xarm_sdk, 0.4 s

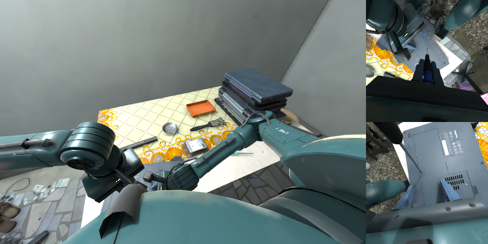R 264 32 39, 15 56 -82, 97 -25 1, 66. L 270 75 192, 1 0 -100, -40 92 0, 17. Base. Head -20 45. Camera 105 -28 572, 67 -24 -71, -34 -94 0
right.set_servo_cartesian([264.4, 32.0, 39.3, 179.4, -35.1, 76.1])
right.set_gripper_position(509)
left.set_servo_cartesian([270.2, 74.8, 192.0, -180.0, 0.4, -156.3])
left.set_gripper_position(128)
base.move(0.0, 0.0, 0.0)
head.move(-20.1, 44.9)

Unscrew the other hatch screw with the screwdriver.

right.set_servo_cartesian([265.5, 32.4, 37.6, 179.0, -35.0, 76.1])
right.set_gripper_position(508)
left.set_servo_cartesian([270.3, 72.2, 192.2, -180.4, 0.4, -212.9])
left.set_gripper_position(0)
base.move(-0.1, 0.0, 0.0)
